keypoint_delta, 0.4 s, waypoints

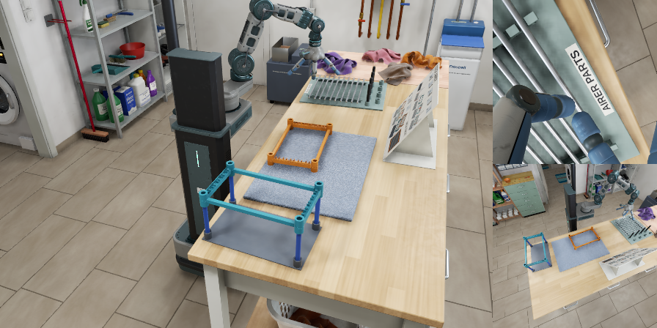R 311 849 2112, 0 100 0, 7 0 100, 3, tips 0 -13 155, 122 0 140, 0 9 154, -122 0 140. Base. Camera 1812, -2 55 84, 100 4 0

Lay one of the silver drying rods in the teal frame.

R490502499485500494517500506t500497502i501500498m500508503r498500499 B500500500
